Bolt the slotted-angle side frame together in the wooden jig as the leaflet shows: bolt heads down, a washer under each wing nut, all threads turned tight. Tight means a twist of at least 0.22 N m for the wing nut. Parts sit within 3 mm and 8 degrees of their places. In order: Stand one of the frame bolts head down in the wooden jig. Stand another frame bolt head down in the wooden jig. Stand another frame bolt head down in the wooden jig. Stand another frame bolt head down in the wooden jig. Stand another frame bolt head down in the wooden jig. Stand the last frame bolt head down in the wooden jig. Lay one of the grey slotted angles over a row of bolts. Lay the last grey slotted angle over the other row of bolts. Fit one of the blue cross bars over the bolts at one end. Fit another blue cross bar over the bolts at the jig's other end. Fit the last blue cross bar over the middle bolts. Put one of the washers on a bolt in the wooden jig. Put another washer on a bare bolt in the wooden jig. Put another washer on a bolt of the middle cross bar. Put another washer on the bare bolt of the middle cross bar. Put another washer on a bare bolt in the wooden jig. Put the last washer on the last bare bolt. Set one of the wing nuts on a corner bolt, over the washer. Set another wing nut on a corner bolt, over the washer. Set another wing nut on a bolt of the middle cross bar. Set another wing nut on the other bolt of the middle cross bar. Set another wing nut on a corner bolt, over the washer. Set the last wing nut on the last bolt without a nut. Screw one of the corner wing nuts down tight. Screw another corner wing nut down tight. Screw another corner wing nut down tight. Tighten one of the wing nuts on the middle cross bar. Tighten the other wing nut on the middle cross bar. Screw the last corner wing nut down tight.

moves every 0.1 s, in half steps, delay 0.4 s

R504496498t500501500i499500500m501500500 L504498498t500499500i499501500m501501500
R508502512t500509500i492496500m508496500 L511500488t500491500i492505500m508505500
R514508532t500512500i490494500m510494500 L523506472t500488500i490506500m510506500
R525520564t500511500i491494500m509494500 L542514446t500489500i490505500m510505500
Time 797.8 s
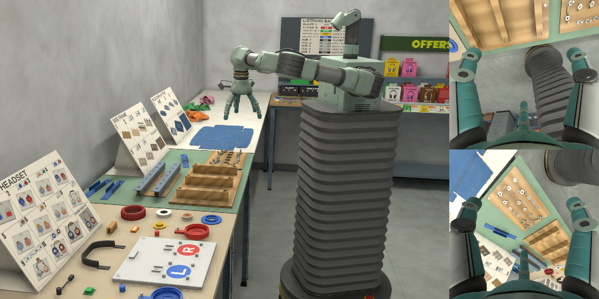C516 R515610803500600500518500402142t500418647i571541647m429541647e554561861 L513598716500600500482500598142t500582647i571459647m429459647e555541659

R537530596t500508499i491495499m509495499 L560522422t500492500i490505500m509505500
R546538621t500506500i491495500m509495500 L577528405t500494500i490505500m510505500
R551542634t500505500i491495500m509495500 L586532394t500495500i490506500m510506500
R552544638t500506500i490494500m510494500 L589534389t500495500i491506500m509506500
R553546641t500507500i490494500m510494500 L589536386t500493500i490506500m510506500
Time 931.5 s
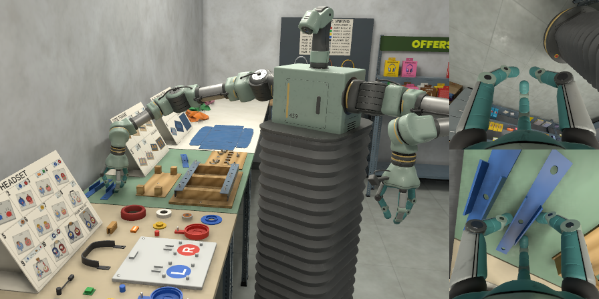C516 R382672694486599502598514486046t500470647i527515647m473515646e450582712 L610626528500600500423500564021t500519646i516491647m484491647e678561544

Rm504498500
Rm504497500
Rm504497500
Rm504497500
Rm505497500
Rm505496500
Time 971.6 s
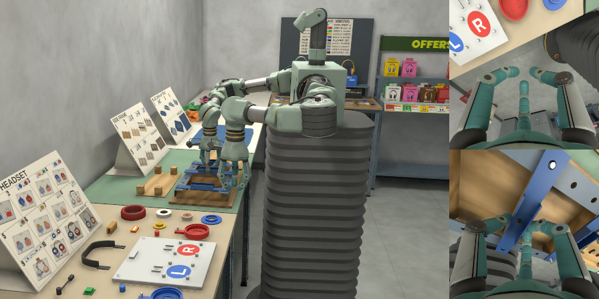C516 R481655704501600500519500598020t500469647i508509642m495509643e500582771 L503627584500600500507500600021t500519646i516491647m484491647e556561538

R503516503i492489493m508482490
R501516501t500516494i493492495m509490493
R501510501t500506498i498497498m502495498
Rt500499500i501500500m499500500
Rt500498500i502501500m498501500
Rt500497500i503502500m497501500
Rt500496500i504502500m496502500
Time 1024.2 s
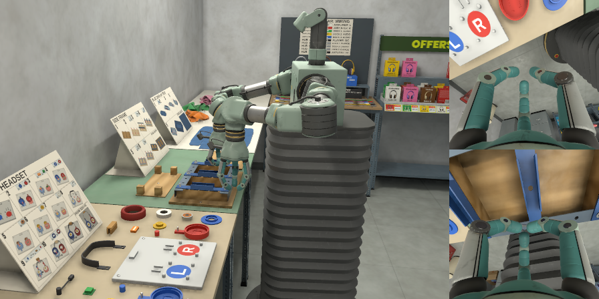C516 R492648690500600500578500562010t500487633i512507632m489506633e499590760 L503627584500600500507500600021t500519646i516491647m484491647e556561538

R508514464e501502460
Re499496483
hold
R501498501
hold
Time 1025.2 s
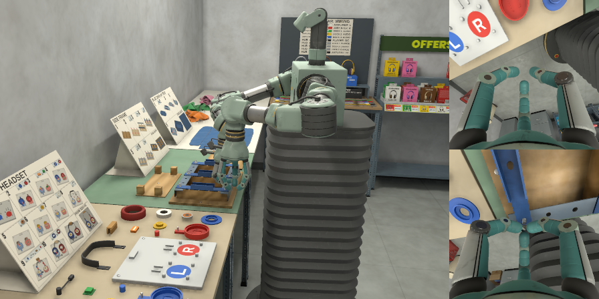C516 R497655661500600500578500563010t500487633i512507632m489506633e496593732 L503627584500600500507500600021t500519646i516491647m484491647e555561538

R501514501
hold
hold
hold
hold
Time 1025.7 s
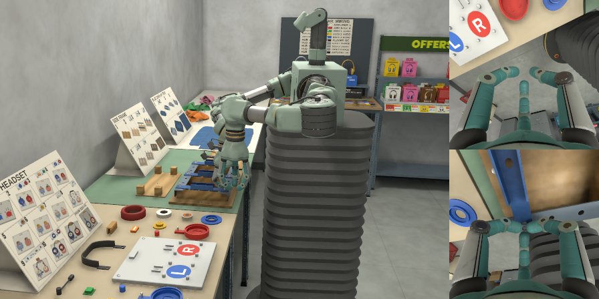C516 R497659661500600500578500563010t500487633i512507632m489506633e497595731 L503627584500600500507500600021t500519646i516491647m484491647e555561538

hold
R503496503
hold
R502496504
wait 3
Rt500503498i496498498m504497497
Rt500499500i499500500m501500500
Rt500498500i501501500m499501500
Rt500497500i503502500m497502500
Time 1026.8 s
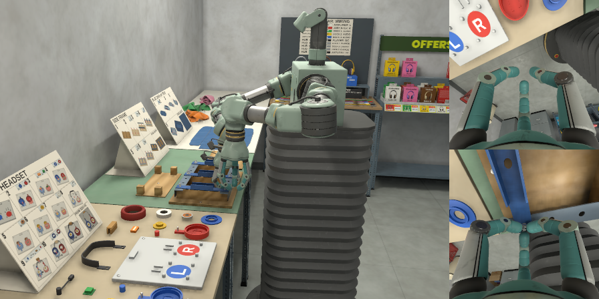C516 R497660661500600500578500563010t500487633i511507632m489506633e497596732 L503627584500600500507500600021t500519646i516491647m484491647e555561538

Rt500497500
Rm497502500
Rm498501500
Rt500499500
R503486503
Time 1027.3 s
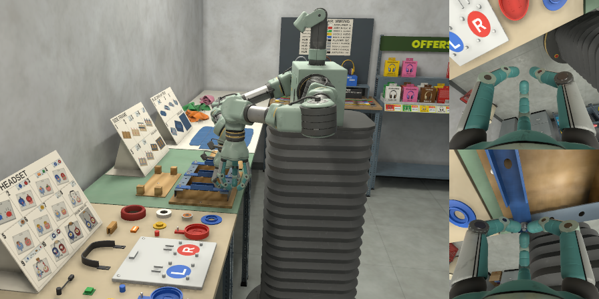C516 R497660661500600500578500563014t500485633i513508633m488507633e497596732 L503627584500600500507500600021t500519646i516491647m484491647e555561538

R503464503
R501446501
R501440501
R503452500
hold
hold
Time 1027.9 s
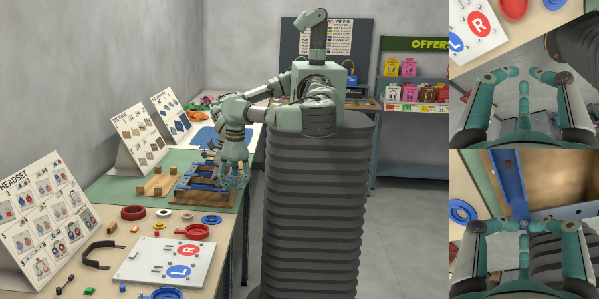C516 R497656661500600500578500563018t500483633i514509633m485509633e496594732 L503627584500600500507500600021t500519646i516491647m484491647e555561538

R503496503
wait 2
Rt500497502i503501502m498501502
Rt500484511i514508511m486508511
Rt500463517i535520517m465520517
Rt500445512i548528512m451528512
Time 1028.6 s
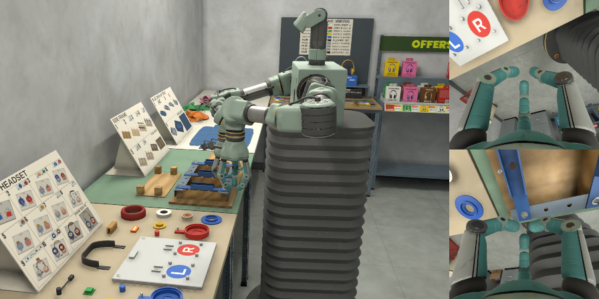C516 R497649661500600500578500563018t500483633i514509633m485509633e495589732 L503627584500600500507500600021t500519646i516491647m484491647e555561538

Rt500453503i543524503m457524503
Rt500471497i526515497
hold
hold
Rm499501499
R502494504t500512500i493496500m507496500
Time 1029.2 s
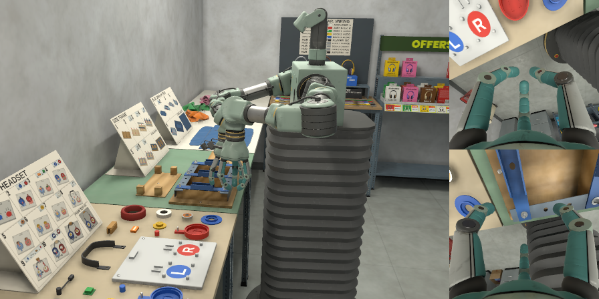C516 R497649661500600500578500563124t500430650i560535650m439535650e495589732 L503627584500600500507500600021t500519646i516491647m484491647e555561538

R503490511t500513500i490494500m510495500
R504488522500502500500t500511499i491495499m509495499
R506492535500506500500t500506499i492495499m508495499
R506496549500510500500t500505499i491495499m509495499
R507498563500512500500t500505500i490494500m510494500e505510559
R509498579500512500500t500506500i490494500m511494500e509512573
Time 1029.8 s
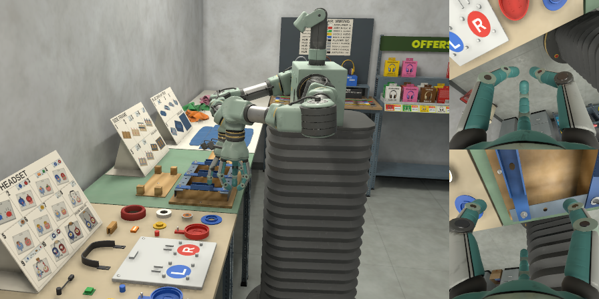C516 R497648662500600500578500563131t500428647i564537648m436537648e494588732 L503627584500600500507500600021t500519646i516491647m484491647e555561538

R511498589500514500500t500507500i489494500m511494500
R511496594500516500500t500507500i490494500m511494500
R511496597500518500500t500508500i490494500m511494500
R510498599501516499500t500508500i490494500m510494500
R511498600501516499500t500508500i490494500m510494500
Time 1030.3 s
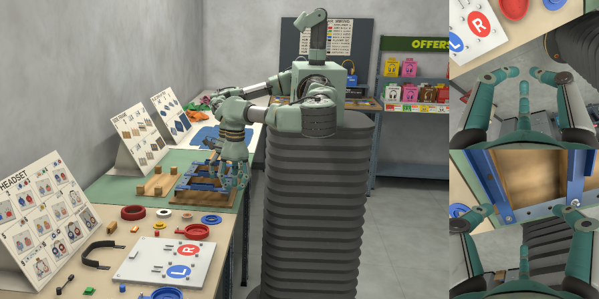C516 R498648673500600500582500557104t500437646i551529647m450529647e495589744 L503627584500600500507500600021t500519646i516491647m484491647e555561538

R511498600501516499500t500508500i490494500m510494500
R513498599500518500500t500512500i489494500m510494500
R511498597500518500500t500512500i489494500m510494500
R511498597500516500500t500512500i489494500m510494500
R510498599500516500500t500512500i489494500m511494500
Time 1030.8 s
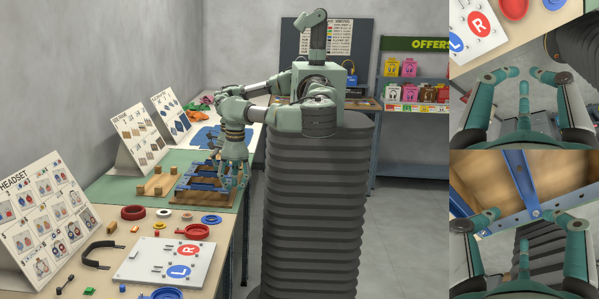C516 R500648695500600500589500546072t500450646i536520647m465520647e500589765 L503627584500600500507500600021t500519646i516491647m484491647e556561538

R510498599500516500500t500512500i495497500m505497500
R510498599500516500500t500512500i495497500m505497500
R510498599500516500500t500512500
R513500599500516500500t500501499i495497498m505497498
R513502599501518499500t500504498i491495496m509495496
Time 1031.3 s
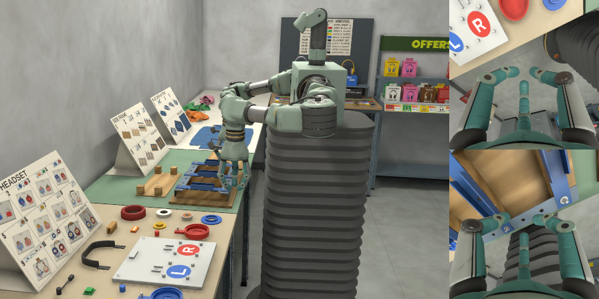C516 R502648716500600500594500534037t500467646i520512647m480512647e511588786 L503627584500600500507500600021t500519646i516491647m484491647e556561538

R511504597500518500500t500501500i499499500m501499500
R510506599500518500500t500506499i496498498m503498498
R511508597500516500500t500508498i494496497m506497497
R511512597501516501500t500501501i503502501m497502501
R510512596501516501500t500499501i502501501m499501501
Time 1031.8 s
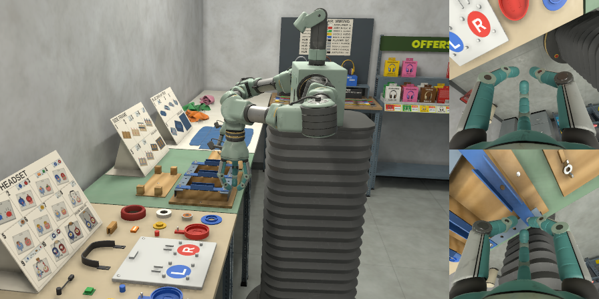C516 R503648738500600499598500522018t500479646i513508645m487507645e527585805 L503627584500600500507500600021t500519646i516491647m484491647e556561538

R511514597500516500500t500497502i507504503m494504503
R511514597500516500500i504502502
R511516597500516500500
R510516596501516501500
R510516596500518500500
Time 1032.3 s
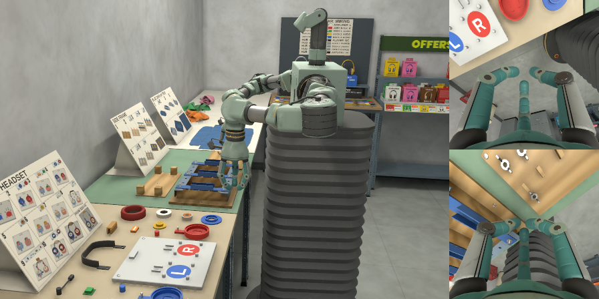C516 R505650760500600500600500509012t500484646i511506645m489506645e545581817 L503627584500600500507500600021t500519646i516491647m484491647e556561538

R510514596500518500500
R510514596500516500500
R510514596501516501500
R511516594501516501500
R511520592500516500500
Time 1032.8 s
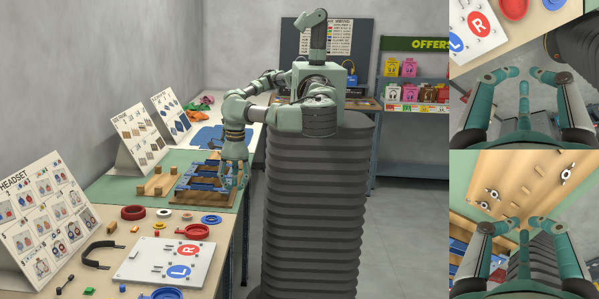C516 R507654782500600500600500496018t500483646i515508647m486509646e561576823 L503626584500600500507500600021t500519646i516491647m484491647e556561538

R511522589500516500500
R509524579500514500500
R507522566501512501500
R506520549501508501500
R506514535501506501500
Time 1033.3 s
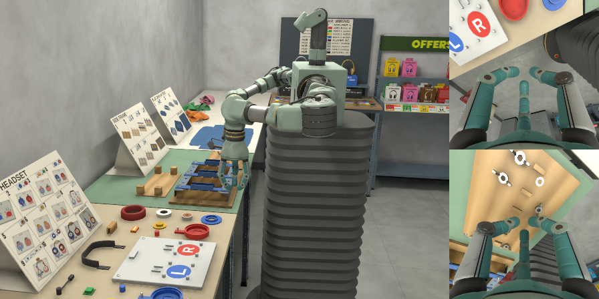C516 R509658803500600499599500483018t500483646i515508647m486509646e570573826 L503626584500600500507500600021t500519646i516491647m484491647e556561538

R504508522
R503502511
hold
hold
hold
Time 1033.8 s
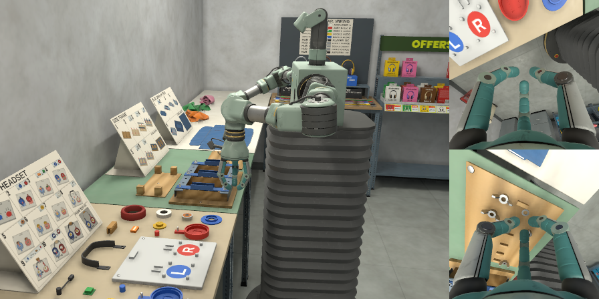C516 R510664818500600500597500475018t500483646i515508647m486509646e573573826 L503626584500600500507500600021t500519646i516491647m484491647e556561538

hold
R503498497
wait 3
R504492498500492500500
R508488500500482500500
R514488502500466500500
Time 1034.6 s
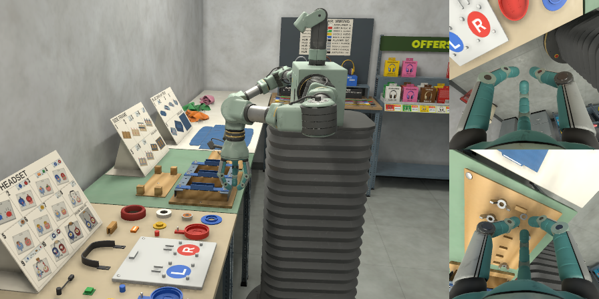C516 R510664819500600500597500474018t500483646i515508647m486509646e573573826 L503626584500600500507500600021t500519646i516491647m484491647e556561538

R519492503500454500500
R520496502500452500500
R516498501500460500500
R510498501500476500500
hold
hold
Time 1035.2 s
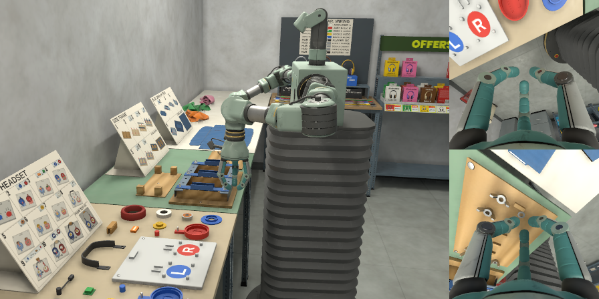C516 R512663819500600500600500492018t500483646i515508647m486509646e575571826 L503626584500600500507500600021t500519646i516491647m484491647e556561538

hold
R501512499500500500500
R501528499
R503540497
R504538498
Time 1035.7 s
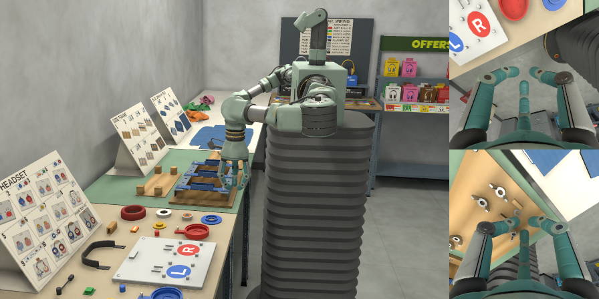C516 R514663819500600500599500510018t500483646i515508647m486509646e576570826 L503626584500600500507500600021t500519646i516491647m484491647e555561538

R511524494
R521510492
R526500489
R529496489
R518478492500498500500
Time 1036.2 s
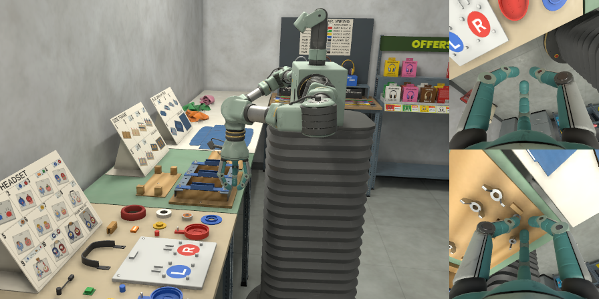C516 R514670819500600500599500510018t500483646i515508647m486509646e574573826 L503626584500600500507500600021t500519646i516491647m484491647e555561538

R504460496500494500500
R482458499500482500500
R467472500500470500500
R470488500500474500500
hold
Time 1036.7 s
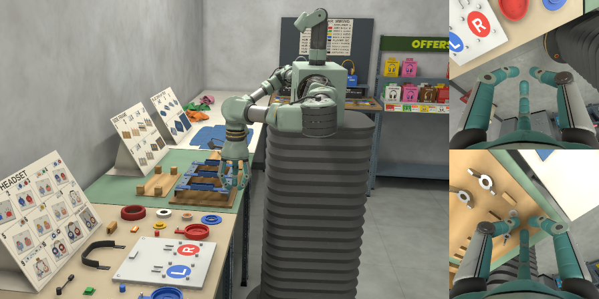C516 R519669817500600500599500511018t500483646i515508647m486509646e577572826 L503626584500600500507500600021t500519646i516491647m484491647e556561538

hold
hold
hold
R497510503
R490522505
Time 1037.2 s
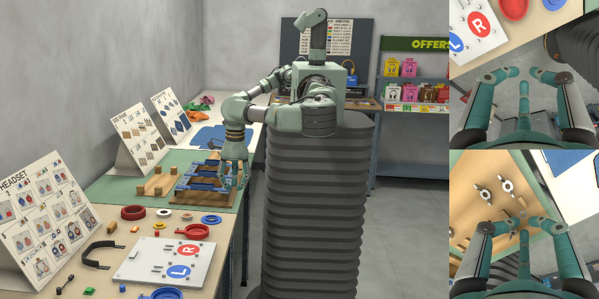C516 R514664817500600500597500525018t500483646i515508647m486509646e575571826 L503627584500600500507500600021t500519646i516491647m484491647e555561538

R492532503
R497532503
R503522500
R503510500
hold
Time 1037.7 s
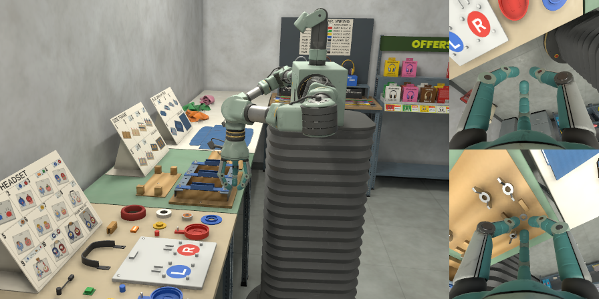C516 R512667818500600500597500526018t500483646i515508647m486509646e574573826 L503626584500600500507500600021t500519646i516491647m484491647e556561538

Rt500504500i497498500m503498500
Rt500505500i496498500
Rt500505500m503498500
Rt500505500i496498500m504497500
Rt500505500i496498500
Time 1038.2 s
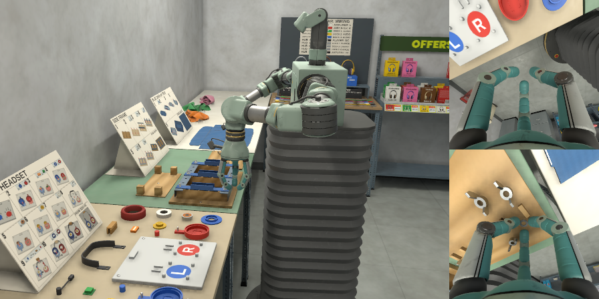C516 R512671818500600500597500525018t500483646i515508646m486509646e572575826 L503626584500600500507500600021t500519646i516491647m484491647e556561538

Rt500505500i496498500m504498500
Rt500505500i496497500m504498500
Rt500504500i496497500m504498500
Ri495497500m501500500
Rt500503498i496498497m504498497
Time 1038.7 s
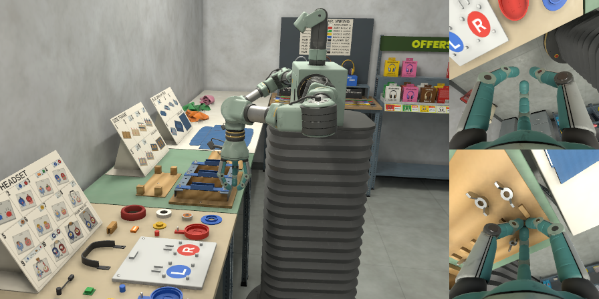C516 R512671818500600500597500525004t500491647i509505647m491505646e572575825 L503627584500600500507500600021t500519646i516491647m484491647e555561538

Rt500505497i494497496m506496496
hold
R501496499
R501478499
R500454494
R494434480
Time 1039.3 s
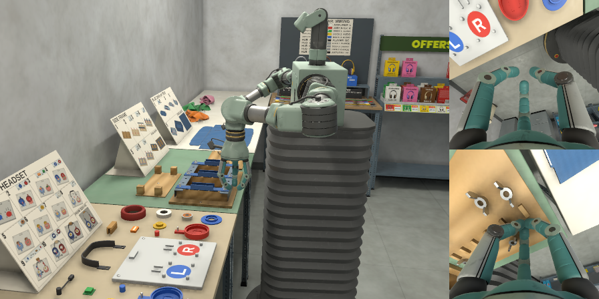C516 R512671818500600500597500525001t500494647i508504647m492505647e572575826 L503626584500600500507500600021t500519646i516491647m484491647e555561538

R485428457
R473442426
R463460401e450510492
R452472377
R445474365
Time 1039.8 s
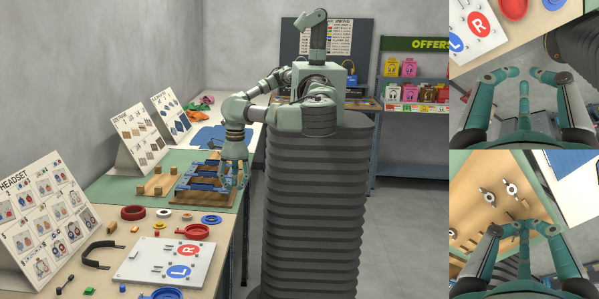C516 R511663816500600500597500525001t500494647i508505647m492505647e574572826 L503626584500600500507500600021t500519646i516491647m484491647e555561538

R443474358
R443474355
R446474355
R446474355
R444476354
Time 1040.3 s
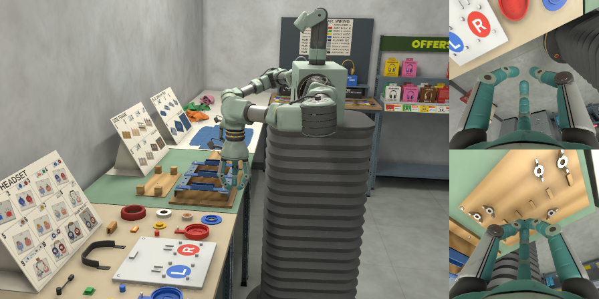C516 R502655792500600500597500525001t500494647i508505647m492505647e563575824 L503626584500600500507500600021t500519646i516491647m484491647e555561538

R444478354
R443482355
R443486355
R443492355
R444496354
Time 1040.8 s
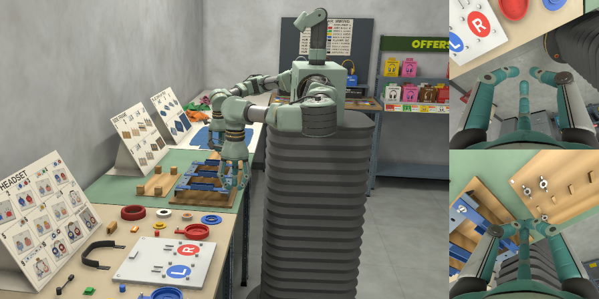C516 R489650759500600500597500525001t500494647i508505647m492505647e538582813 L503627584500600500507500600021t500519646i516491647m484491647e556561538

R446498355
R446498355
R444496357
R443496355
R444496357
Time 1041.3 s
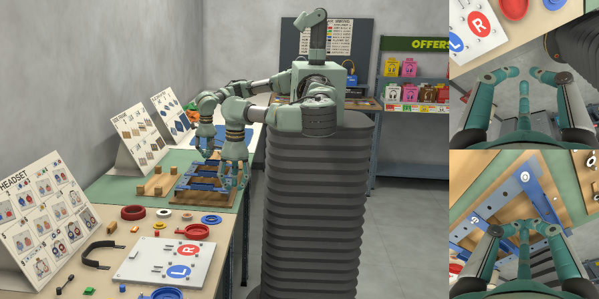C516 R475648726500600500597500525001t500494647i508505647m492505647e513586790 L503627584500600500507500600021t500519646i516491647m484491647e556561538

R444498357
R448504365
R454512376
R463514404
R475512433
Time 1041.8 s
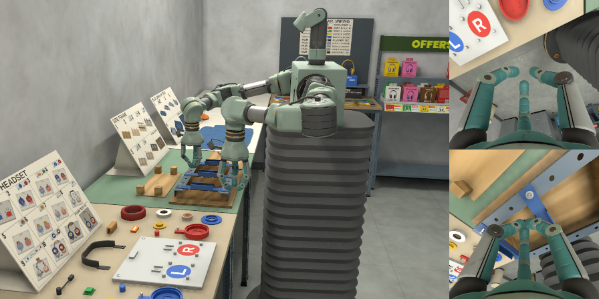C516 R462648693501600500597499525001t500494647i508505647m492505647e497587758 L503627584500600500507500600021t500519646i516491647m484491647e556561538

R487506467
R497502489
hold
R501498501
hold
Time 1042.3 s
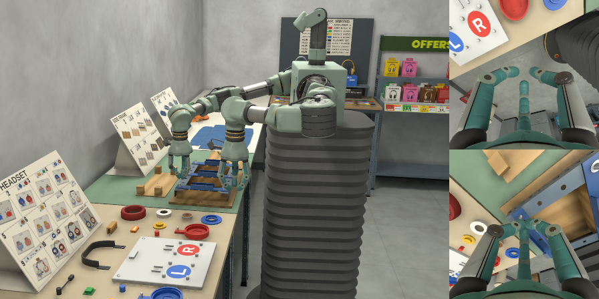C516 R453651669501600500597499525001t500494647i508505647m492505647e494585728 L503627583500600500507500600021t500519646i516491647m484491647e556561538

hold
hold
hold
R503496506
hold
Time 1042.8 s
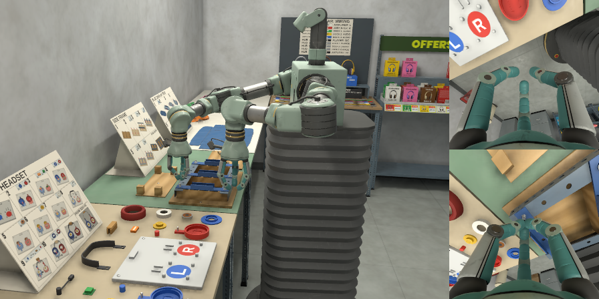C516 R452651669500600500597500525001t500494647i508505647m492505647e494586726 L503627584500600500507500600021t500519646i516491647m484491647e556561538

hold
hold
R501508501
R501518501
R503524500
R501522501
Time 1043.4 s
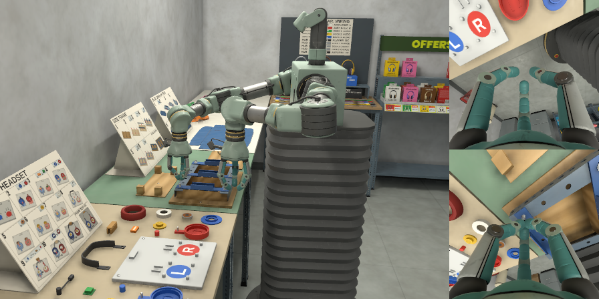C516 R452651669500600500597500525001t500494647i508505647m492505647e494586726 L503627584500600500507500600021t500519646i516491647m484491647e556561538

R501514501
hold
hold
Rt500504498
Rt500502498i496497497m504497497
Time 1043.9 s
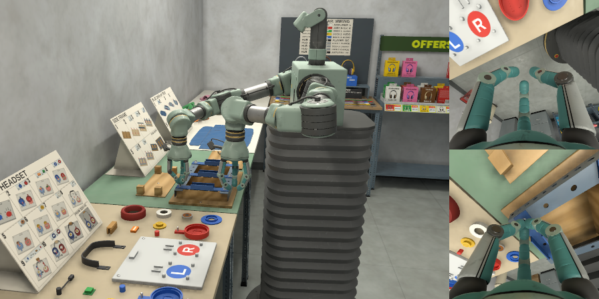C516 R452655669500600500597500525001t500494647i508505647m492505647e495588725 L503627584500600500507500600021t500519646i516491647m484491647e556561538

Rt500498499i500500499m500499499
Rt500495500i502501500m498500500
Rt500494501i503501500m498501500
Rm498501500
R504494504t500496500i504502500m497502500
R506474508500498500500t500494500i506503500m494503500
